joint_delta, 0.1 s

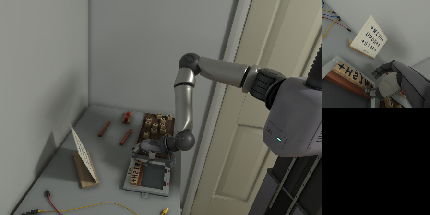R joints 94 45 43 119 22 85 -44, 470 -210 857, 23 -17 -96, 77 -57 29, 31, tips 13 16 104, 20 60 105, 6 60 105, -8 34 55. Torso joints 822. Base. Camera 681 500 1495, -30 -82 -48, -95 27 14

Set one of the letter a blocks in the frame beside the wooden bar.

R497519525500578547531497t500503500i500499500m499499500r500500501 B500500500
